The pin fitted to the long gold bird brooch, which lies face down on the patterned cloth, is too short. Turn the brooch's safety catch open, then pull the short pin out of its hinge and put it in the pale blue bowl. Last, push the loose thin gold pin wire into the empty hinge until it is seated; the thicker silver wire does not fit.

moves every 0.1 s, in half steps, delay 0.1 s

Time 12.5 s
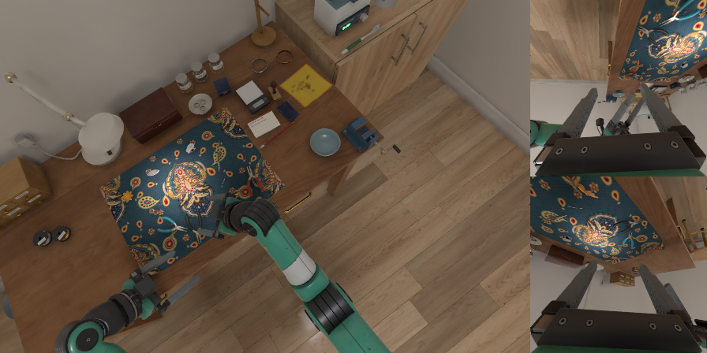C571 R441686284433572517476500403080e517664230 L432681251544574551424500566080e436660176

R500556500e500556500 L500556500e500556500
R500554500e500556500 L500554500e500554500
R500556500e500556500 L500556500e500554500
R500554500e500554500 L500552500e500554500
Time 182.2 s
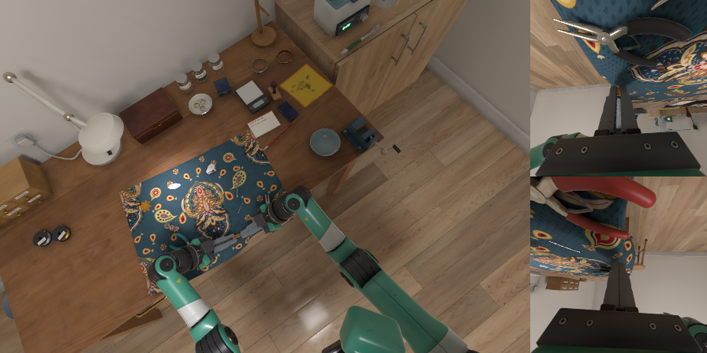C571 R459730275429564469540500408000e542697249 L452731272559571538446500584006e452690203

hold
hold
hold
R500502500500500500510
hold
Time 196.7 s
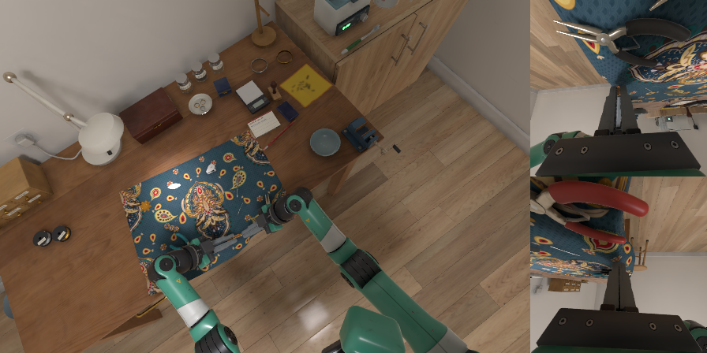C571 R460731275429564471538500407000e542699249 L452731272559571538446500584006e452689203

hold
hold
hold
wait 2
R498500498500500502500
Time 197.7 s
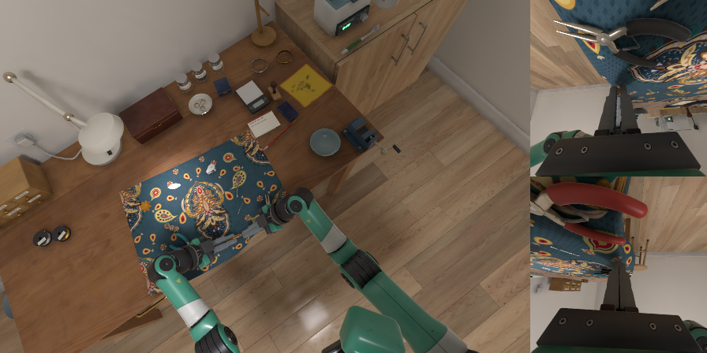C571 R460732275429564471537500407000e543700248 L452731272559571538446500584006e452689203

hold
hold
hold
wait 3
R498500498
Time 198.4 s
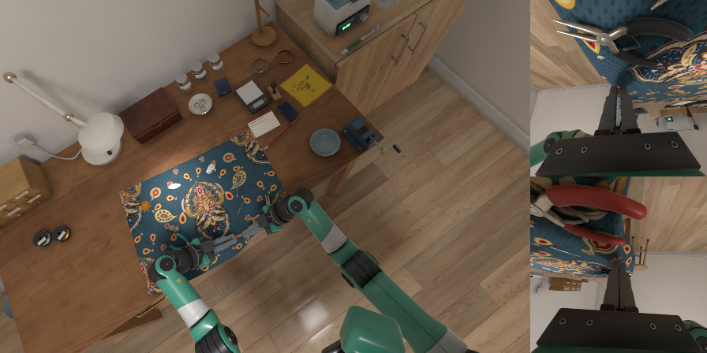C571 R460732275428564471537500407000e543701248 L452731272559571538446500584006e452689203

R496500498
R494498496
hold
R492498496
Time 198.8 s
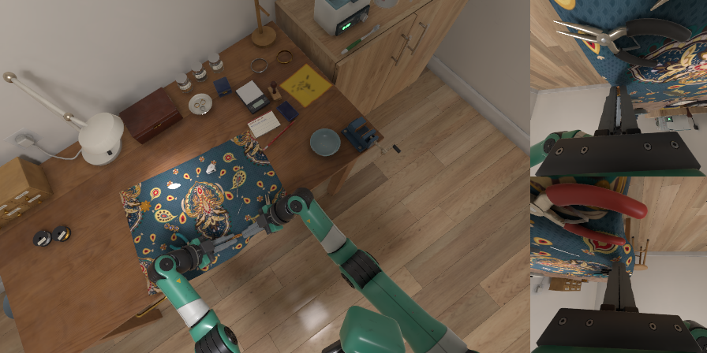C571 R460732275428564471537500407000e543700248 L452731272559571538446500584006e452689203

R492498494
R490498495
hold
R490498495
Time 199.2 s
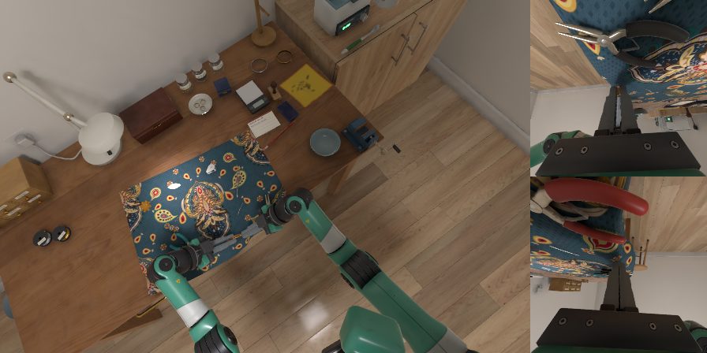C571 R459732275429564471537500407000e542700248 L451731272559571538446500584006e452689203

hold
hold
R492498494
hold
hold
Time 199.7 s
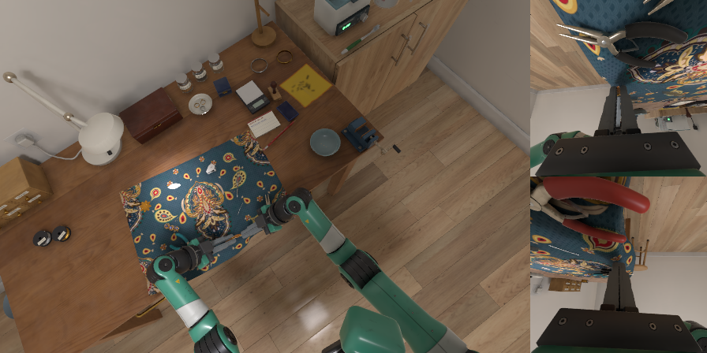C571 R459731275429564471537500407000e542699248 L451731272559571538446500584006e452689203

hold
R490498495
hold
R488496493
hold
R488496493
hold
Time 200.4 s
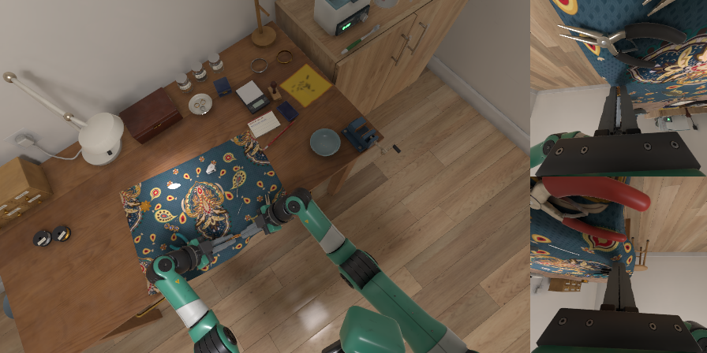C571 R459731275429564471537500407000e542699248 L451731272559571538446500584006e452689203

hold
hold
hold
hold
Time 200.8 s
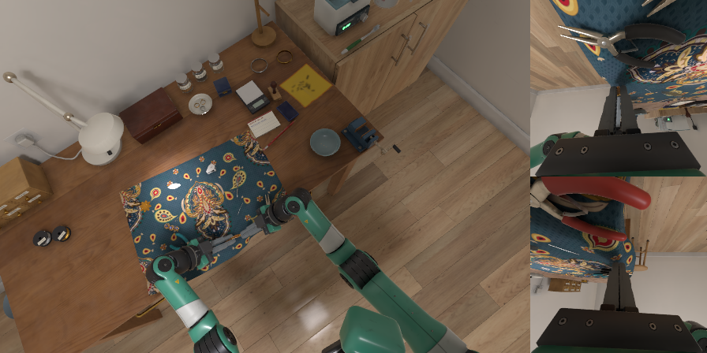C571 R459731275429565471537500407000e542699248 L451731272559571538446500584006e452689203

hold
R488496493
hold
R485496491
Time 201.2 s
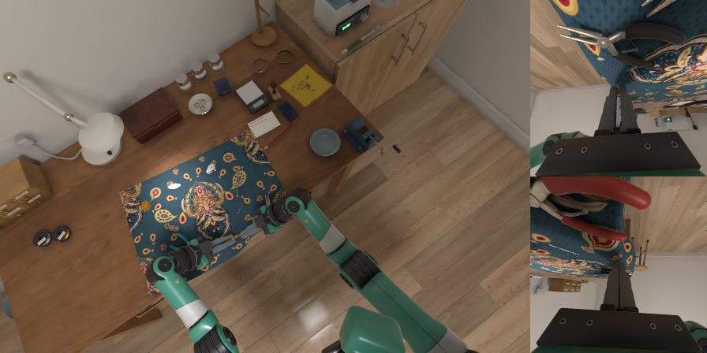C571 R459731275429565471537500407000e542699248 L451731272559571538446500584006e452689203

R485496491498500504500
R483496491
hold
hold
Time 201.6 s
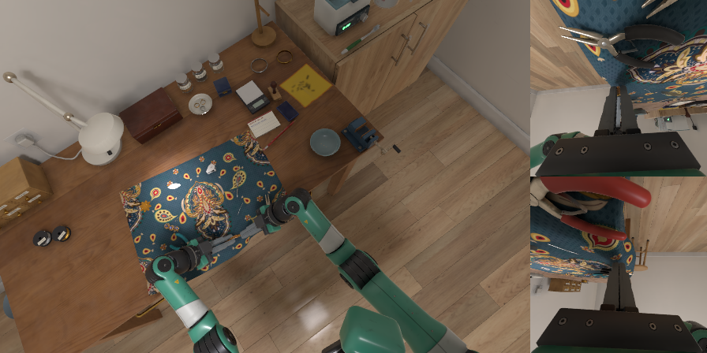C571 R458731274429564471537500407000e542699248 L450731272558571538445500584006e452689203

hold
hold
hold
hold
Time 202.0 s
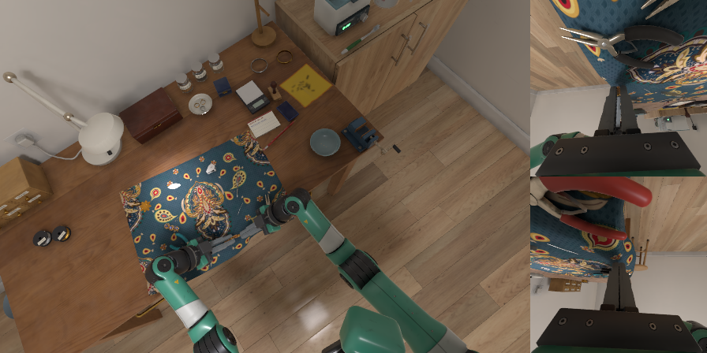C571 R458731274429564471537500407000e542699248 L450731272558572538445500584006e452689203

hold
hold
hold
R485494491
